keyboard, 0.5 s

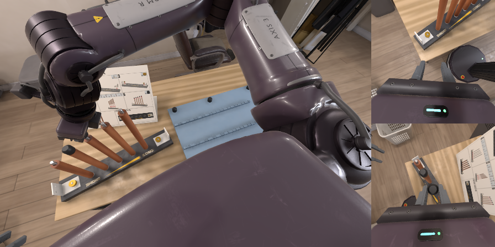R -304 372 182, -49 87 -2, -5 0 100, 26. L -480 504 -83, 11 87 49, 98 -1 -21, 41. Base. Head -33 60. Camera 694, 0 87 50, 100 0 0

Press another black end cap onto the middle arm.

R> f3 x26
